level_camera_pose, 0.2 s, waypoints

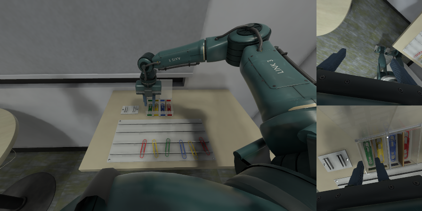R -44 392 421, -1 100 -1, 100 1 0, 28. L -502 70 102, 0 100 0, 93 0 38, 110. Base. Head -22 44. Camera 444, 0 69 72, 100 0 0
R489598355499600499600501500028 L375518275500600500593500538110 B500500500 E500500

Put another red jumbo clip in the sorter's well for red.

R489594349498600491600502499028 E501500
